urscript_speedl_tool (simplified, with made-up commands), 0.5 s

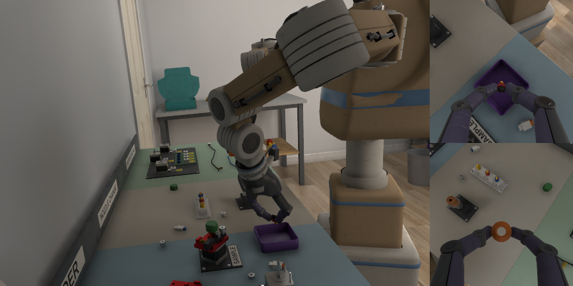R 36 302 1069, -38 87 -32, -64 1 77, 21, tips 0 -19 145, 0 19 145. L 100 360 706, 28 89 36, 79 0 -61, 8, tips 0 13 146, 0 -12 146. Base. Camera 426, -2 25 97, 100 8 0

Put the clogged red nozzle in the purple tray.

right: speedl(in_tool([0.000, 0.000, 0.000, 0.00, 0.00, 0.00]), a=5)
right: rq_move(242)
right: set_thumb([0.000, 0.000, 0.000])
right: set_index([0.000, 0.000, 0.000])
left: speedl(in_tool([-0.030, -0.002, 0.059, 0.00, 0.00, 0.00]), a=5)
left: rq_move(255)
left: set_thumb([0.000, 0.015, 0.009])
left: set_index([0.000, -0.024, 0.014])
set_base([0.000, 0.000, 0.000])
